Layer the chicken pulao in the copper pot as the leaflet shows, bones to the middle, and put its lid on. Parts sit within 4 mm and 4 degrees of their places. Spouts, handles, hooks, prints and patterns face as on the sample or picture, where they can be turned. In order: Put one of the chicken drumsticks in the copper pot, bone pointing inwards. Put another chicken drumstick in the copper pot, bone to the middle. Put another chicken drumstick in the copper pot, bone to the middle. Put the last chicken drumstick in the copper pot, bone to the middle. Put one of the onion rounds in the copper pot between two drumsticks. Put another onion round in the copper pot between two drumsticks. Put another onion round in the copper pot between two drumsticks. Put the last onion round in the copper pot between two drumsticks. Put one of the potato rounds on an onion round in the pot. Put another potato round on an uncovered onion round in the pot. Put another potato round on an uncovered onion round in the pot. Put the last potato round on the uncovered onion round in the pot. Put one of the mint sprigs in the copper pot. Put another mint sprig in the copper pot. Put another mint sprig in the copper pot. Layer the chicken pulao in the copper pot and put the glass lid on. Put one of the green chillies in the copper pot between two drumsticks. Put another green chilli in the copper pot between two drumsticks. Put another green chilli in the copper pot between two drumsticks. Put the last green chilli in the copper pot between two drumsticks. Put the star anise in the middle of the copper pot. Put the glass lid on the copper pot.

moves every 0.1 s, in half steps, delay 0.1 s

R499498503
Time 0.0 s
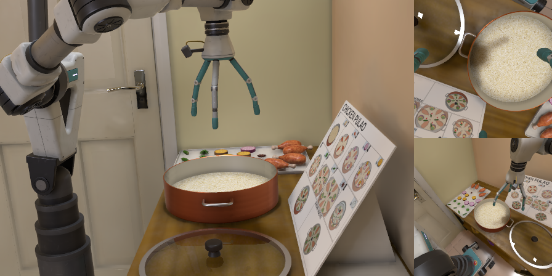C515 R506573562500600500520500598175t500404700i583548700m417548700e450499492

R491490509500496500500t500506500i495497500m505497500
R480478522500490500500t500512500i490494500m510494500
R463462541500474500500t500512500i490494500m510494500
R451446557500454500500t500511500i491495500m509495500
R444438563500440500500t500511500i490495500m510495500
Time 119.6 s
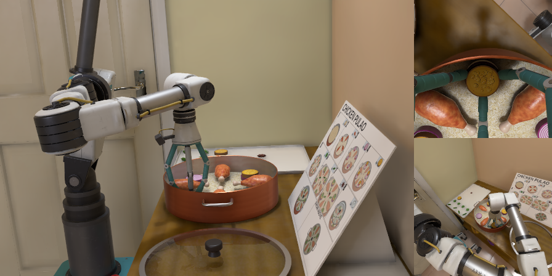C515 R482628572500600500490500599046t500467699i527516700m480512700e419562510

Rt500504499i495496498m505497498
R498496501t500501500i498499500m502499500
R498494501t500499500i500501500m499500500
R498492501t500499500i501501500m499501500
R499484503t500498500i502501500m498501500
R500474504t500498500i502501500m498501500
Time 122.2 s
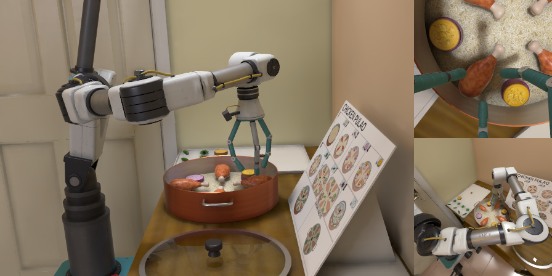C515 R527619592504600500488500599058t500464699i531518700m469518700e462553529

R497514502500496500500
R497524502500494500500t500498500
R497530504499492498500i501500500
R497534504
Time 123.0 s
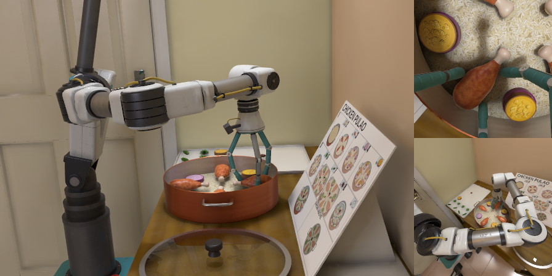C515 R527628591504600500483501599063t500462700i532519700m468519700e461556528

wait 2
R499498503
hold
Rt500503500i497498500m503498500
Rt500505500i495497500m505497500
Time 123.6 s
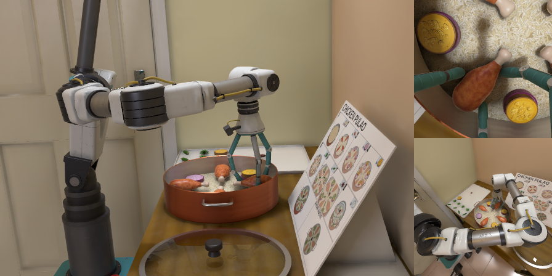C515 R527629591504600500483501599063t500462700i532519700m468519700e461556528

Rt500505500
Rt500501500i495497500m501500500
Ri495497500
Rt500502499i498499499m502498499
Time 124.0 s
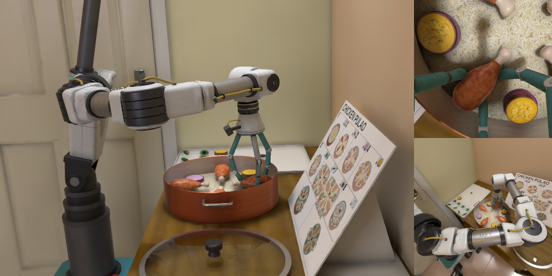C515 R527629592504600500483501599055t500465700i527516700m470518700e461556528

Rt500507499i494497498m508495498
Rt500510499i493495498m510494498
Rt500508498i493494498m508495498
R498494501m507494498
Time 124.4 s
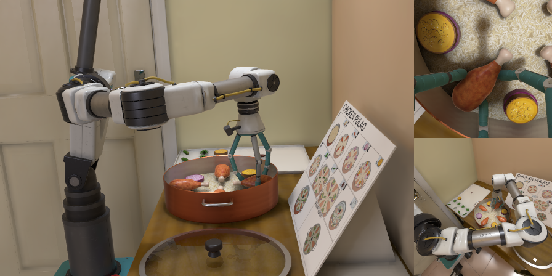C515 R527629592504600500483501599051t500467700i526516699m473517699e461556528

R498490501
R498488501498504501500t500507499
R497486499498508501500
R497490499501512502500i494494498m505493498
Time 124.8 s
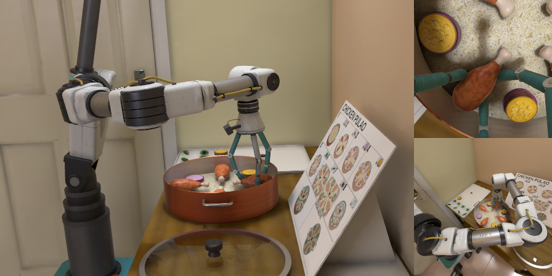C515 R527628591504600500484501599050t500467699i526515699m474517699e462556528

R496492497501512502500
hold
hold
hold
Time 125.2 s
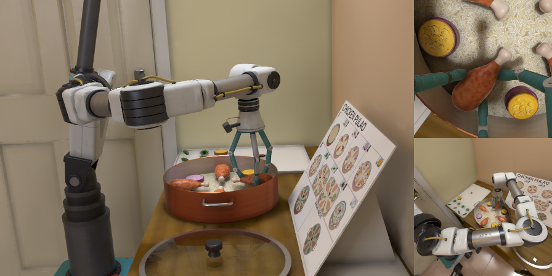C515 R527627591503600500490500600050t500466699i525515699m473516699e461556528

R497502499i495494499m506494499
R496508500499498498500
R496510500
hold
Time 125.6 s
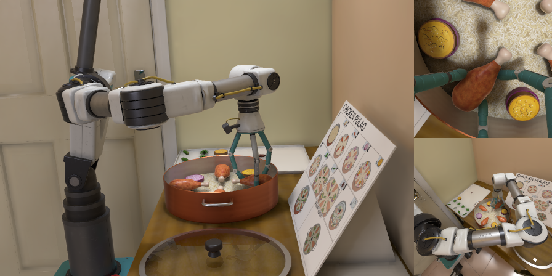C515 R526628590503600499490501599050t500466699i526515699m473516699e461556528

R498500501500498500500
hold
hold
Ri495493499m505494499
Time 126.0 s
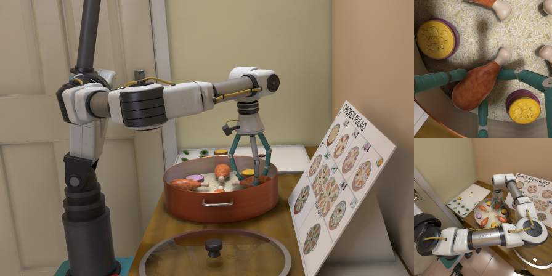C515 R526629590503600500489501599050t500466699i526515699m473516699e461556528

hold
Rt500506499i497495499m504496499
Rt500502500i499499500m501499500
R499496503t500499500i500501500m499500500
R499494503t500499500i501501500m499500500
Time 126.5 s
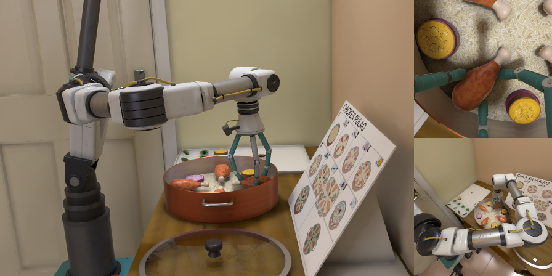C515 R526629590503600500489501599052t500465699i526515700m473516700e461556528

Rt500498500i502501500m498501500
R498492501t500498500i502501500m498501500
R497492502i502501500m498501500
R497484502i504502500m497501500
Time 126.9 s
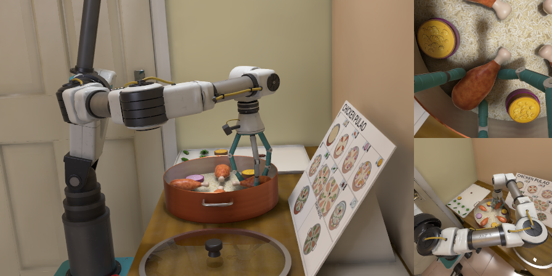C515 R527628590503600500489501599057t500462699i528516700m471517700e461556528

R497474504t500501500
R497450506
R494432515500498500500i501501500
R487426546500492500500
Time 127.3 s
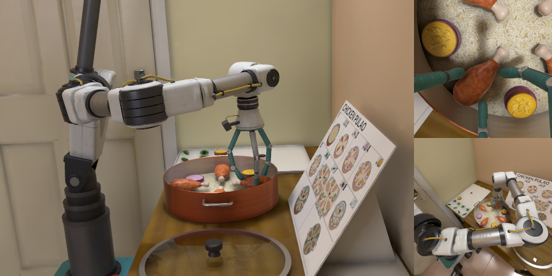C515 R526623591503600500489501599060t500463699i531518700m468518700e461554528

R481432581498482501500e536464535
R478452613498470501500
R475470628498458501500
R474488634498448501500
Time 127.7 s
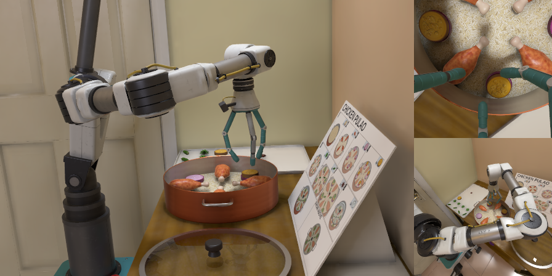C515 R524613604503600499477501597061t500463699i532518700m468518700e469548536

R474498634499442503500
R475506635499440503500
R475512633499440503500
R475516633500440500500e559504586
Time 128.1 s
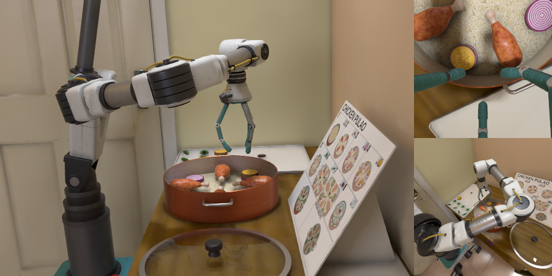C515 R519613627502600499446502584061t500463699i532518700m468518700e481547551

R475516633500440500500e556502592
R475518633500440500500e553504599
R474522631501440502500
R474526631501440502500
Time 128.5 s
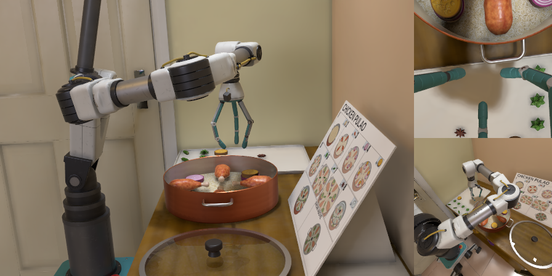C515 R515616650501600499419502559061t500463699i532518700m468518700e491547568

R474526631501438502500
R474528631500438500500
R476528630500440500500
R476532630500444500500
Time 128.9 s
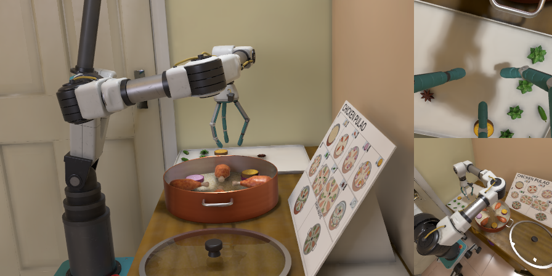C515 R511621673500600499403501526061t500463699i532518700m468518700e497551589

R477532627501448502500
R477532618503460501500
R480530605502472499500
R484526582502484499500
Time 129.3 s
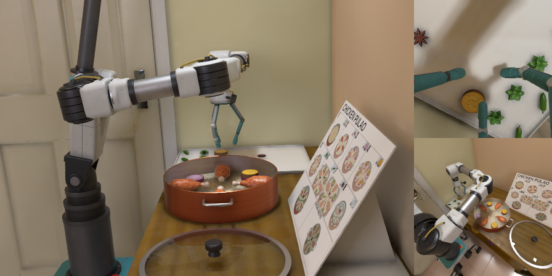C515 R508627694499600499400499497061t500463699i532518700m468518700e499554608

R487522562502490499500
R490518540
R495512524
hold
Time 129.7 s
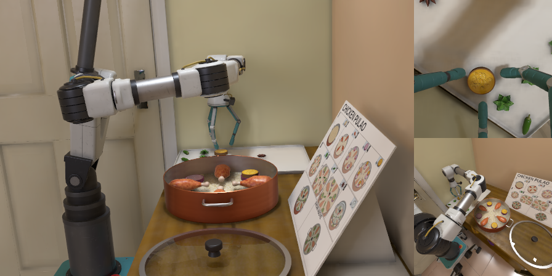C515 R506631704500600500400500491061t500463699i532518700m468518700e499557616

hold
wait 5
R498500501
hold
hold
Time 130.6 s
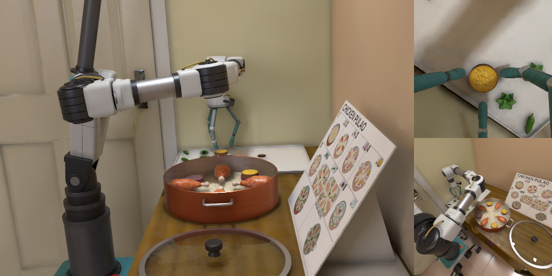C515 R506632705500600500400500491061t500463699i532518700m468518700e499557616

R497506502
R496516500
R496526500
R497532502497500499500
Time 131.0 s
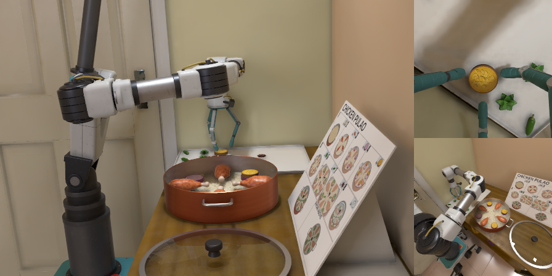C515 R505633705500600500400500491061t500463699i532518700m468518700e499558616

R497528502
R497520504
R498510501
hold
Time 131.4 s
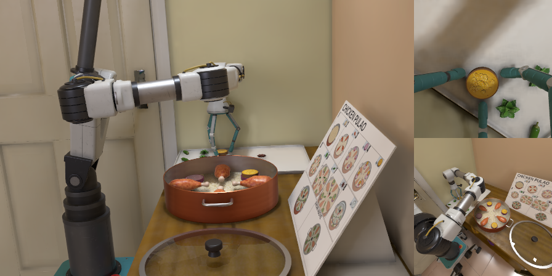C515 R505638705500600499400500491061t500463699i532518700m468518700e499560617

hold
Rt500503500i497498500m503499500
Rt500505500i495497500m504498500
Rt500505500
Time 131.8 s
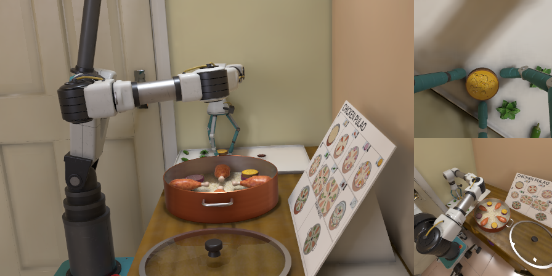C515 R505638705500600499400500491056t500466699i529517700m469517699e499560617

Rt500505500i495497500m504498500
Rt500505500i495497500m504498500
Rt500505500i495497500m504498500
Rt500501500i499499500m501500500
Rt500504499i493496498m506497499
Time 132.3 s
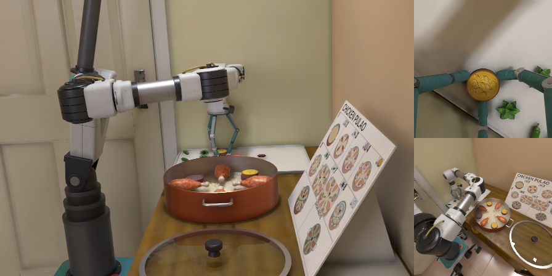C515 R505638705500600499400500491048t500471700i526515700m472516700e499560617

Rt500506498i492495497m508496498
R499496503m508495498
R500490500i492495498
R502484495
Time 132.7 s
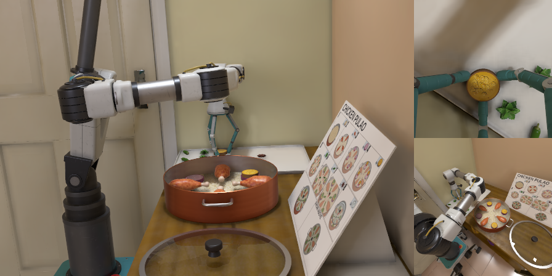C515 R505638705500600499400500491047t500471699i525515699m473515699e499560617

R503482489
R504492486
R502506487
R500512491
